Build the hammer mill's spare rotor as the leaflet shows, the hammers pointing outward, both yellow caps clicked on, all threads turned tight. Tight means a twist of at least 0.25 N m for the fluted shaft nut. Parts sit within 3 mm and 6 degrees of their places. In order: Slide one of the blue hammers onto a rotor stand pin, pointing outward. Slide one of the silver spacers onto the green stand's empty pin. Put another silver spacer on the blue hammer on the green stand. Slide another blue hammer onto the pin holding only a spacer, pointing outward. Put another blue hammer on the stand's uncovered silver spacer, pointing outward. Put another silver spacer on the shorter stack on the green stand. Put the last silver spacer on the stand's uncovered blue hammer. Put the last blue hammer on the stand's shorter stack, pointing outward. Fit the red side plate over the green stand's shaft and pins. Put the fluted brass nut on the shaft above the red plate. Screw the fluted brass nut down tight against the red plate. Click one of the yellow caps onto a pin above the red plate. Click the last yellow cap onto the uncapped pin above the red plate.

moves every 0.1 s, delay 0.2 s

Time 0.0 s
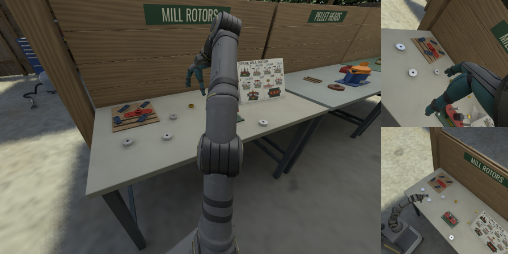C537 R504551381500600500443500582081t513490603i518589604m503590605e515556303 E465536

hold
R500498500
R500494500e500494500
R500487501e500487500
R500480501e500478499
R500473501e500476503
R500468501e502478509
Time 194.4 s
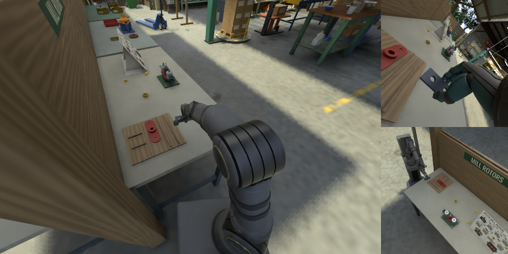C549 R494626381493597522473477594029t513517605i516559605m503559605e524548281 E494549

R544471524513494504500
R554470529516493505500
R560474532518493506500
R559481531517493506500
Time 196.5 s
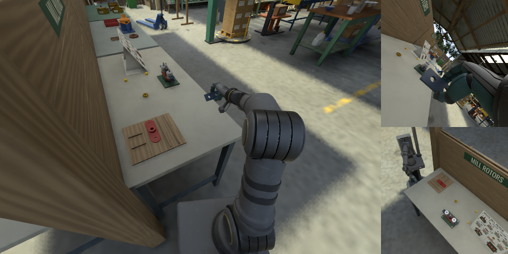C549 R529609401476582552464442573029t512517604i516559605m504559605e536550291 E494549

B504475524
B505470528
B507465532
B508460537
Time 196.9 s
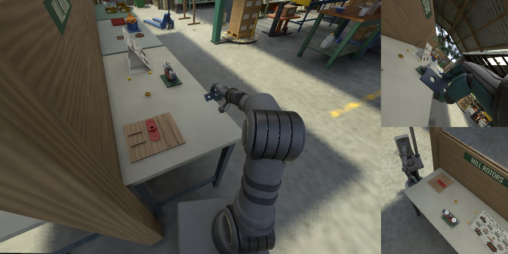C549 R529609401476582552464442573029t512517604i516559605m504559605e536550291 E494549

B509456542
B510451546
B511447549
B512443553
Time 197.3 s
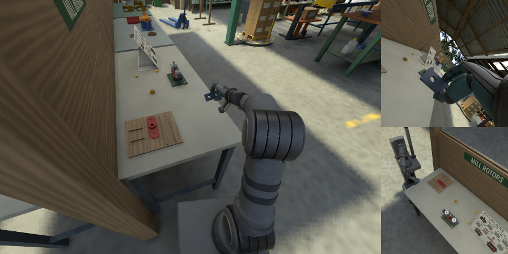C549 R529609401476582552464442573029t512517604i516559605m504559605e536550291 E494549

B513440556
B514437560
B515434562
B516431565
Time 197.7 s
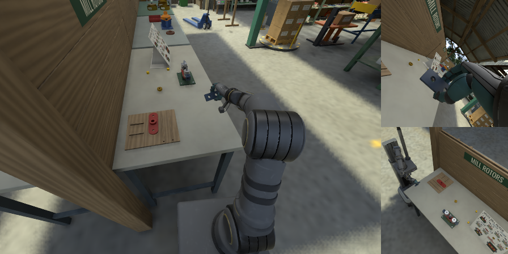C549 R529609401476582552464442573029t512517604i516559605m504559605e536550292 E494549

B516429567
B516427569
B517425571
B518424572
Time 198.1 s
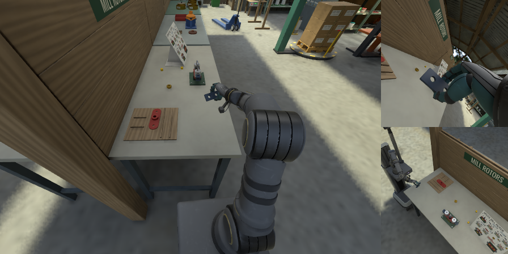C549 R529609401476582552464442573029t512517604i516559605m504559605e536550291 E494549

B518423573
B518422573
B518422573
B518422573
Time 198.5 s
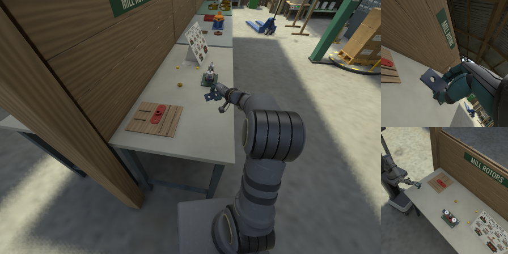C549 R529609401476582552464442573029t512517604i516559605m504559605e536551291 E494549

B518423573
B518424573
B517425571
B517427569
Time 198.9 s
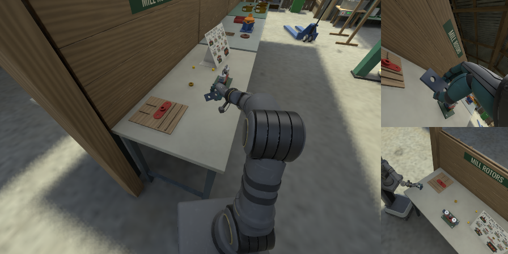C549 R529609401475582552464442573029t512517604i516559605m504559605e536551292 E494549

B516428567
B516431565
B515433563
B514436560
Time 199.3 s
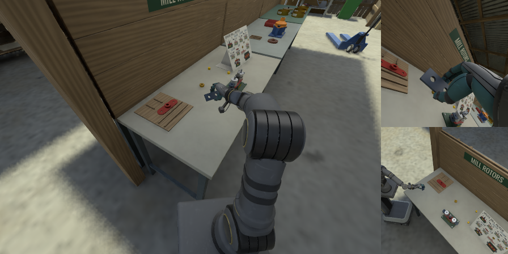C549 R529609401475582552464442573029t512517604i516559605m504559605e536551292 E494549

B513439557
B512443554
B511447551
B510451546
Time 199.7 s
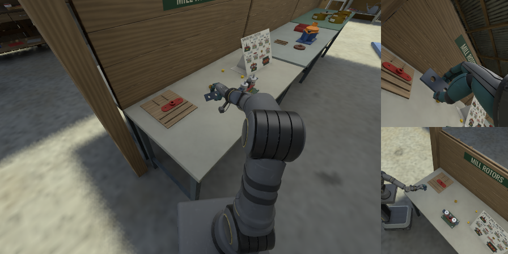C549 R529609401475582552464442573029t512517604i516559605m504559605e536551291 E494549

B509455542
B509460538
B507464534
Ri501479493m500490497 B506469529
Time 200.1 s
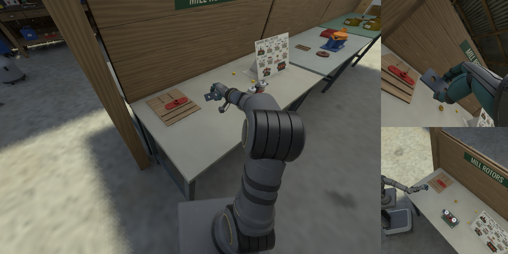C549 R529609401475582552464442573029t512517604i516559605m504559605e536551291 E494549

Rt504533487 B505474524
B504479519
B503485515
B502490510
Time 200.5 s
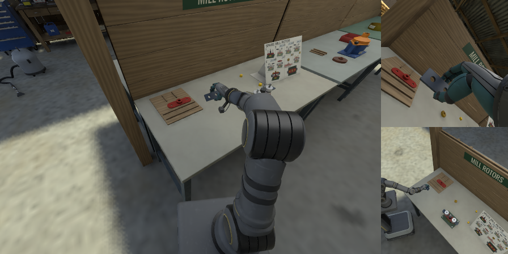C549 R529609401475582552464442573029t512518604i518559605m503560605e536551291 E494549

hold
B501495501
B504490500
B508481500
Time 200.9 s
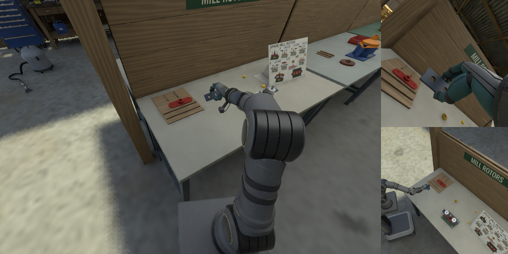C549 R529609401475582552464442573029t512518604i519559605m503560605e536551291 E494549

B512473500
B516464500
B519457500
B522450500
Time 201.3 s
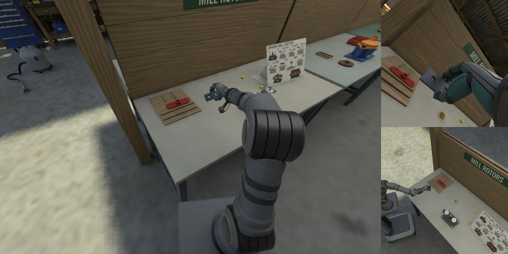C549 R529609401476582552464442573029t512518604i519559605m503560605e537550292 E494549

B525444500
Rt505532487m500488496 B527439500
B528436500
B529434500
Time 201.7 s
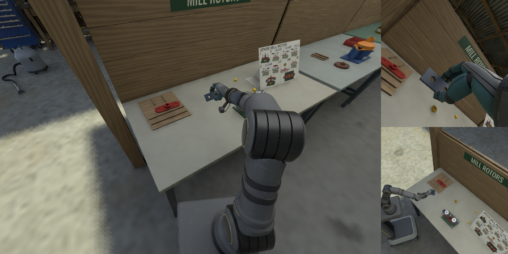C549 R529609401476582552464442573029t512518604i519559605m503560605e537550292 E494549

B530432500
B530432500
B530433500
B529435500
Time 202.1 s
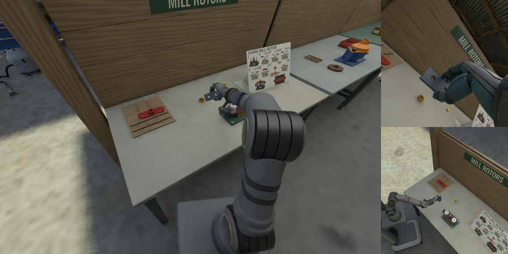C549 R529609401476582552464442573029t514518604i519559605m503559605e536551291 E494549

B527438500
B525443501
B523449501
B520455500
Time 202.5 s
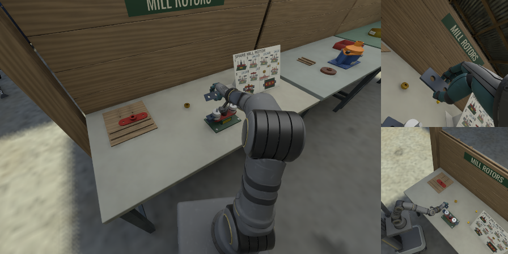C549 R529609401475582552464442573029t514518604i519559605m503559605e536551291 E494549

B517462500
B513470500
B509479500
B505488500
